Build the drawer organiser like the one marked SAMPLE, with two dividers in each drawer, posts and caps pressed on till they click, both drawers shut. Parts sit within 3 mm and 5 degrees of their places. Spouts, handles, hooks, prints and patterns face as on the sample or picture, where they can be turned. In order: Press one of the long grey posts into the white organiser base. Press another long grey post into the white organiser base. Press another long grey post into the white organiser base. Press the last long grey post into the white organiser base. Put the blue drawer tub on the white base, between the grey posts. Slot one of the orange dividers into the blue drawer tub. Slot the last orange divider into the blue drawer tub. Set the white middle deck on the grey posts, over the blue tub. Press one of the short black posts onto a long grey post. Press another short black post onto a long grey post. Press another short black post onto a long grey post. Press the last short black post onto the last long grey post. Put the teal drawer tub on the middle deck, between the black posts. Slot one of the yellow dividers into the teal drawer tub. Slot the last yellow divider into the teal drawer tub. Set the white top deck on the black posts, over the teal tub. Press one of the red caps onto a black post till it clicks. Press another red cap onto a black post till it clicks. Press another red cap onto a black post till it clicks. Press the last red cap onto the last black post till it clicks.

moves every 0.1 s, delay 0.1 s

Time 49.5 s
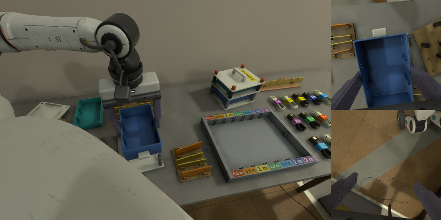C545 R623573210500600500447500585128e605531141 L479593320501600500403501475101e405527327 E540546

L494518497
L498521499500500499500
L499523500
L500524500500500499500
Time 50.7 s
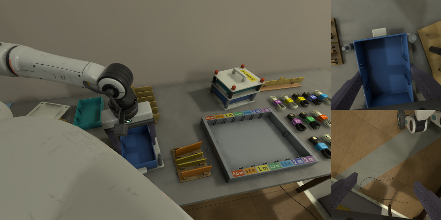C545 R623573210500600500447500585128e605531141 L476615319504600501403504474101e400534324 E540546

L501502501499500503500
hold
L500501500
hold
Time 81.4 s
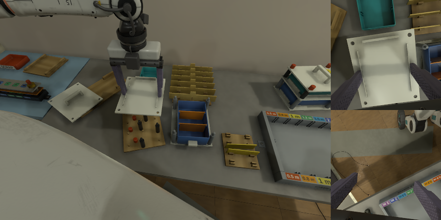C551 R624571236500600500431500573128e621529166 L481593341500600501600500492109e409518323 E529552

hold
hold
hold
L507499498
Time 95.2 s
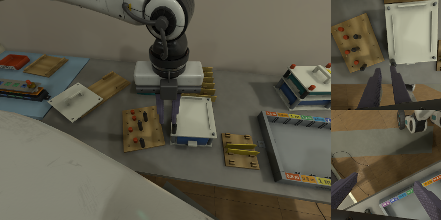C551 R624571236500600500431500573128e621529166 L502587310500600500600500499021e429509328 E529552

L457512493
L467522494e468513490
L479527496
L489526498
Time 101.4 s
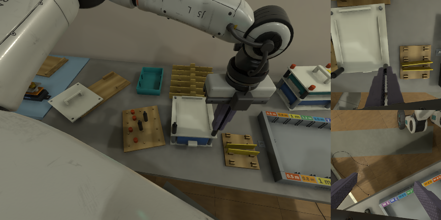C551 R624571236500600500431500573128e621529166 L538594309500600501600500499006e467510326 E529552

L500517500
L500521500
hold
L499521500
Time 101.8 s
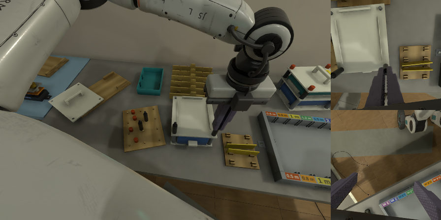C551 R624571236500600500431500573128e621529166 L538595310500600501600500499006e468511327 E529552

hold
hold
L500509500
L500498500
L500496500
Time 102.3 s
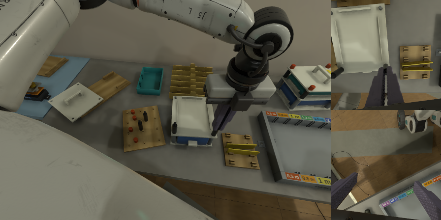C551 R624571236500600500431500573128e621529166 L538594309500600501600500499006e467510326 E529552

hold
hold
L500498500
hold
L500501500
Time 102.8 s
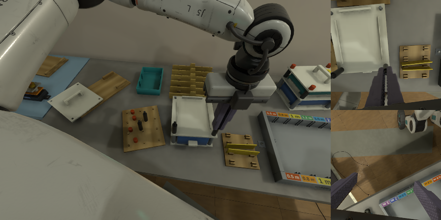C551 R624571236500600500431500573128e621529166 L538594309500600500600500499006e466510326 E529552

L500503500501500500515
hold
hold
hold
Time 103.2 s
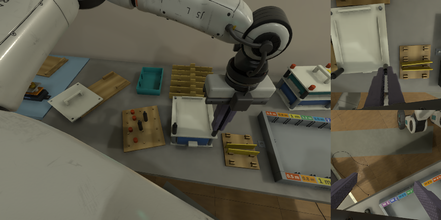C551 R624571236500600500431500573128e621529166 L538594309500600501600500499018e467510326 E529552

L500500500
L499494500
L496487502
L485484507
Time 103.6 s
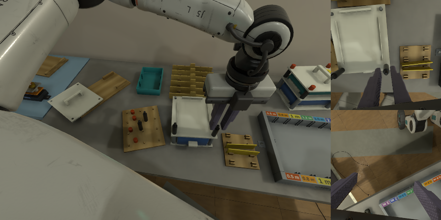C551 R624571236500600500431500573128e621529166 L538593309500600501600500499021e466510326 E529552

L472485512e470489503
L459489517
L450494521
L447497523
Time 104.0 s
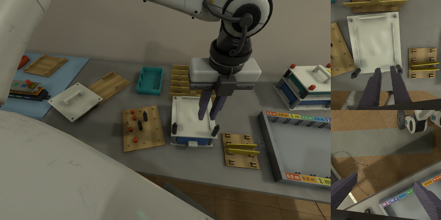C551 R624571236500600500431500573128e621529166 L526587314500600501600500499021e453506328 E529552

L447499523
L447503523
L447507523499500501500
L451513521e454513489
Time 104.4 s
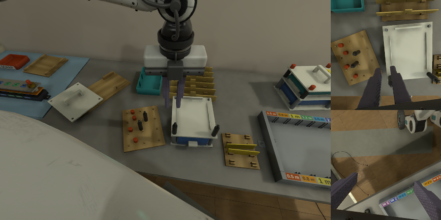C551 R624571236500600500431500573128e621529166 L502587325501600501600499499021e427509327 E529552

L457519518e463514489
L470523513e473513492
L481526508
L491521504
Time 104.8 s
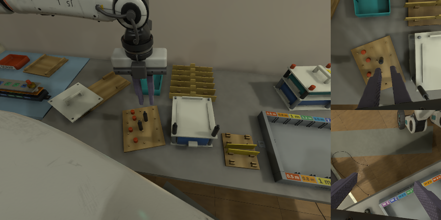C551 R624571236500600500431500573128e621529166 L484594333501600500600499499021e410516323 E529552

L498514501
L500507500
hold
hold
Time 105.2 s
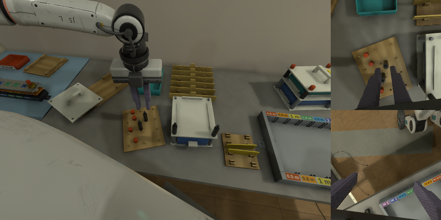C551 R624571236500600500431500573128e621529166 L482601334500600500600500499021e409519323 E529552

hold
L500505501
L500511501
L500516501
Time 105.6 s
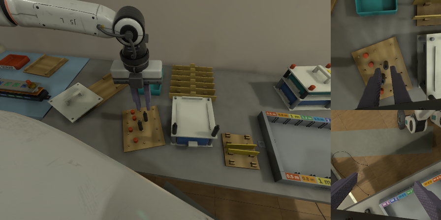C551 R624571236500600500431500573128e621529166 L482603334500600500600500499021e409519323 E529552

L500517500
L500514500
L500509500
hold
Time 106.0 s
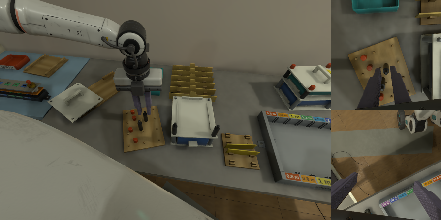C551 R624571236500600500431500573128e621529166 L481609334500600500600500499021e410522324 E529552

hold
L500500500500500500479
hold
hold
hold
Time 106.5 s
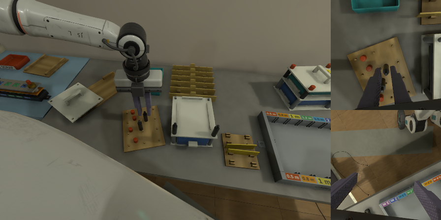C551 R624571236500600500431500573128e621529166 L481610334500600500600500499013e410522324 E529552

hold
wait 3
L500492500
L501481500
L502468501
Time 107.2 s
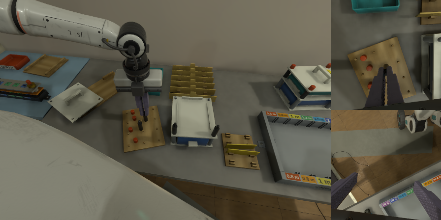C551 R624571236500600500431500573128e621529165 L481609334500600500600500499006e410522324 E529552

L503458501500499500500
L508450504500496500500e505478497
L514448507500494500500
L523457511499491501500
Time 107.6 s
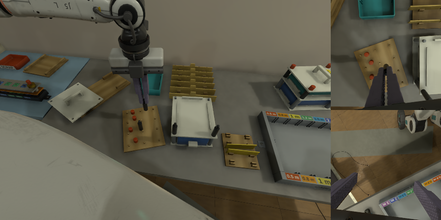C551 R624571236500600500431500573128e621529166 L484591335500600500600500501006e410515322 E529552

L532470516499487501500
L539485520500484500500
L542498521501483500500
L537506519501486500500
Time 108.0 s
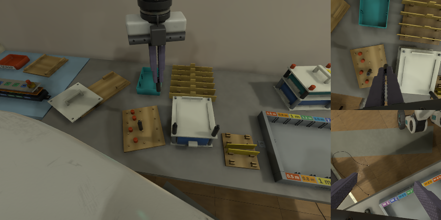C551 R624571236500600500431500573128e621529166 L497576341499600499598501520006e424507326 E529552

L529511515501489499500
L516513509501493499500
L506512504
L501507501
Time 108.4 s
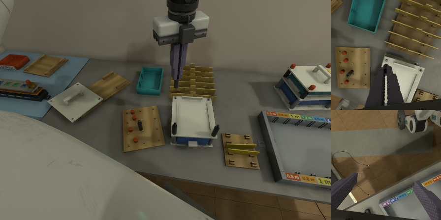C551 R624571236500600500431500573128e621529166 L510580348499600500593501537006e438508329 E529552

hold
hold
L500500500
L500501500
L500508500
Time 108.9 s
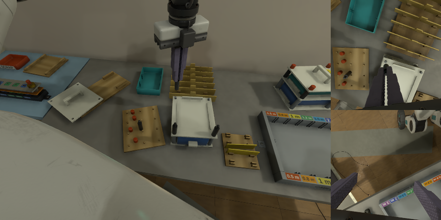C551 R624571236500600500431500573128e621529166 L510582348500600500593500537006e438509329 E529552

L499517500
L499520500e500506502
L499519500e500506502
L500516500e499504501
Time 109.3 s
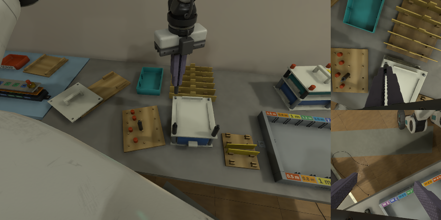C551 R624571236500600500431500573128e621529165 L510588348499600500593501537006e438511329 E529552

L500512500
L500509500
L500508500
hold
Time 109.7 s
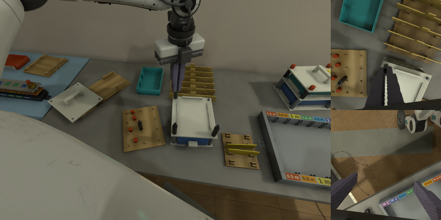C551 R624571236500600500431500573128e621529166 L510594348499600500593500537006e438513330 E529552

hold
hold
L500508500
L500514500
L499519500
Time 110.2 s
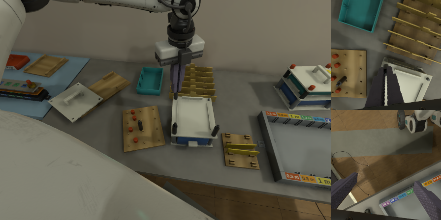C551 R624571236500600500431500573128e621529166 L510594348500600500593500537006e438513330 E529552

L499523500
L499524500
hold
hold
L498510500
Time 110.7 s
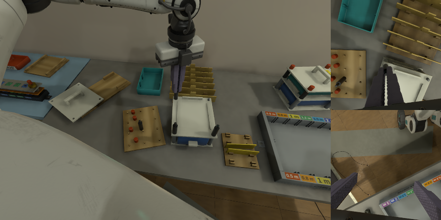C551 R624571236500600500431500573128e621529166 L510595349500600501593500537006e439514331 E529552

L498499500
L499496500
hold
hold
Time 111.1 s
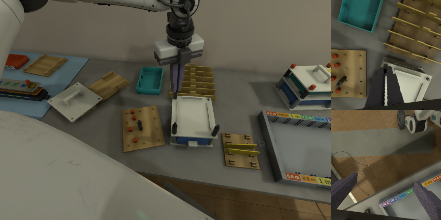C551 R624571236500600500431500573128e621529165 L509594348500600500593500537006e438513330 E529552

hold
hold
hold
L500501500
L500503500500500500515
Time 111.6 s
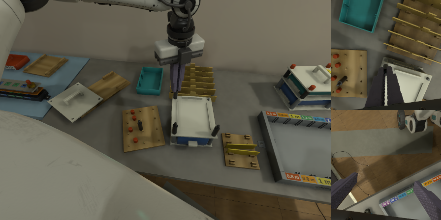C551 R624571236500600500431500573128e621529166 L509594348499600500593501537006e438513330 E529552

hold
hold
hold
hold
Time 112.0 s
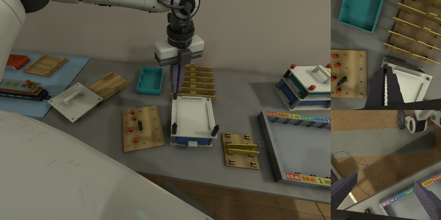C551 R624571236500600500431500573128e621529166 L509595348500600500593500537014e438513330 E529552

hold
L500499500
L499492499
L496484497
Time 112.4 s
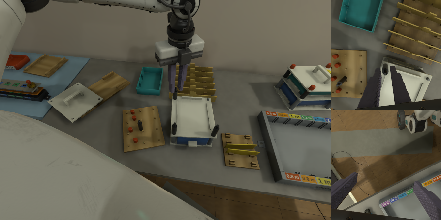C551 R624571236500600500431500573128e621529166 L509594348499600500593501537021e438513330 E529552

L484482488
L471485477
L459491469
L453498465e449501485
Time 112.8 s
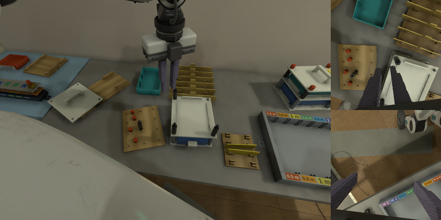C551 R624571236500600500431500573128e621529166 L502587343500600501593500537021e429510328 E529552

L453508465e451506483
L457517467e455512483
L469525476
L482530486
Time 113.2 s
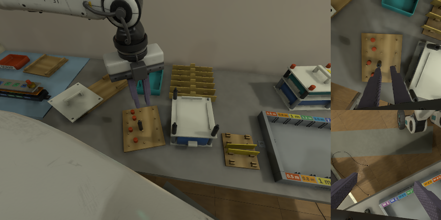C551 R624571236500600500431500573128e621529166 L481591326500600501593499537021e408513321 E529552

L492526493
L498517498
L499508500
hold
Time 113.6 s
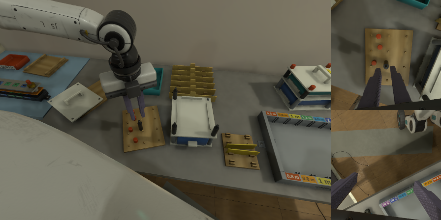C551 R624571236500600500431500573128e621529166 L477601324499600500593500537021e404518320 E529552

hold
L501506500
L501511500
L500515500
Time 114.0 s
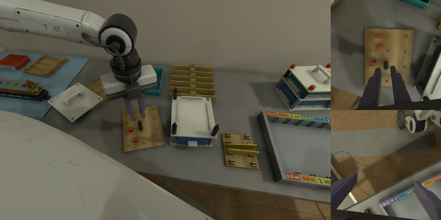C551 R624571236500600500431500573128e621529166 L478603324499600500593501537021e405519321 E529552

L500517500500500499500
L500514501
L500509500
L500505500
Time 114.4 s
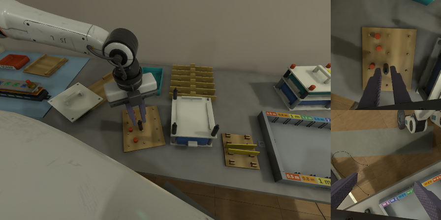C551 R624571236500600500431500573128e621529166 L478609324500600500593500537021e405521321 E529552

hold
L500500500
L500499500500500500479
hold
L500500500
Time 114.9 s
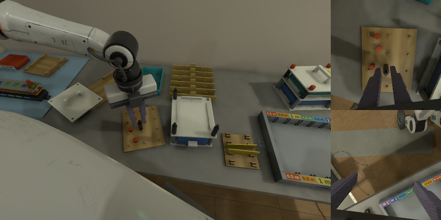C551 R624571236500600500431500573128e621529166 L478610324500600500593500537021e405522322 E529552

hold
hold
hold
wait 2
L500492500
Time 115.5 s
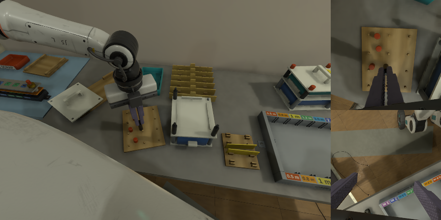C551 R624571236500600500431500573128e621529166 L478610324500600500593500537006e405522322 E529552

L501482500e500492498
L503469501e501486497
L506458502e502483497
L516452506e512479501
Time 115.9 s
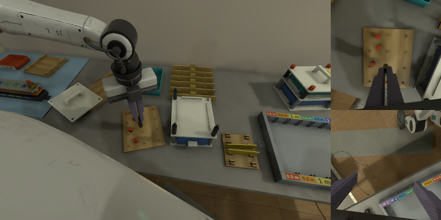C551 R624571236500600500431500573128e621529166 L478602324500600500593500537006e405518321 E529552

L526452509
L536460513
L545470516
L551482519
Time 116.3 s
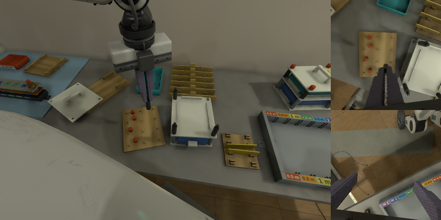C551 R624571236500600500431500573128e621529166 L489582328500600500593500537006e414508323 E529552

L554491520
L555497520
L555501520
L554503520
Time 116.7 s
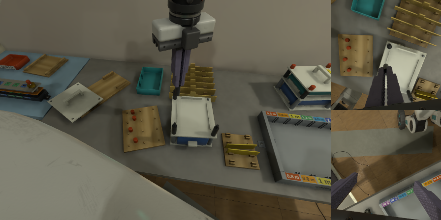C551 R624571236500600500431500573128e621529166 L513576336499600499593501537006e439504327 E529552

L550505519
L541508516
L531510513
L519511509
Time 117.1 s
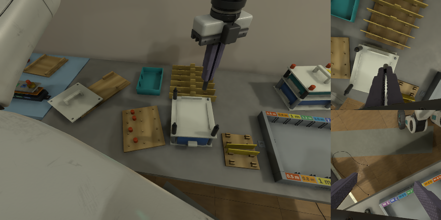C551 R624571236500600500431500573128e621529166 L533577343499600499593501537006e462508327 E529552

L508511505
L502507503
hold
hold
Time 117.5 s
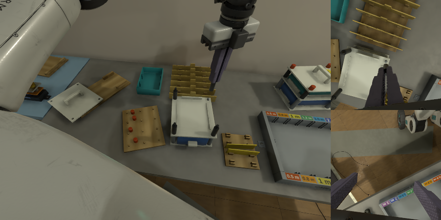C551 R624571236500600500431500573128e621529166 L540582346500600500593500537006e467511326 E529552

hold
L500508500e500500500
L500517500
L500521500
